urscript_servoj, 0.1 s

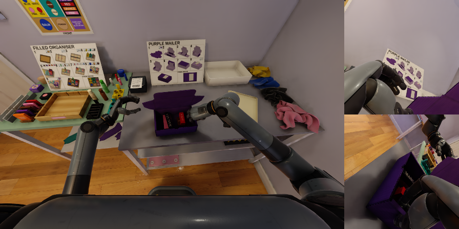R joints 13 48 -26 124 67 -66 -55, 491 -124 60, 34 3 -94, -7 100 1, 3, tips 15 34 123, 24 53 123, 6 54 123, -13 56 120. L joints -15 17 6 124 88 -41 5, 517 178 158, 29 -93 -22, -92 -21 -34, 37, tips 17 -20 123, 26 -73 125, 6 -73 124, -15 -74 121. Torso joints 604. Base. Head 0 53. Camera 122 0 591, 61 0 -79, 0 -100 0
servoj([0.2306, 0.8343, -0.4615, 2.1595, 1.1724, -1.1571, -0.9622]) # right
rq_move(247) # right
set_thumb([0.015, 0.034, 0.123]) # right
set_index([0.024, 0.053, 0.123]) # right
set_middle([0.006, 0.054, 0.123]) # right
set_ring([-0.013, 0.056, 0.120]) # right
servoj([-0.2533, 0.3021, 0.1115, 2.1581, 1.5371, -0.7179, 0.0926]) # left
rq_move(156) # left
set_thumb([0.017, -0.020, 0.123]) # left
set_index([0.026, -0.073, 0.125]) # left
set_middle([0.006, -0.073, 0.124]) # left
set_ring([-0.015, -0.074, 0.121]) # left
set_torso([0.604])
set_base([0.000, 0.000, 0.0000])
set_head([0.0003, 0.9193])

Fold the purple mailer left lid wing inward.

servoj([0.2302, 0.8303, -0.4682, 2.1466, 1.1752, -1.1548, -0.9689]) # right
rq_move(255) # right
set_thumb([0.020, 0.072, 0.104]) # right
set_index([0.022, 0.034, 0.113]) # right
set_middle([0.006, 0.040, 0.115]) # right
set_ring([-0.013, 0.052, 0.119]) # right
servoj([-0.2643, 0.2822, 0.0482, 2.1892, 1.4528, -0.6706, 0.1309]) # left
set_thumb([0.017, -0.019, 0.124]) # left
set_base([0.000, 0.000, -0.0002])
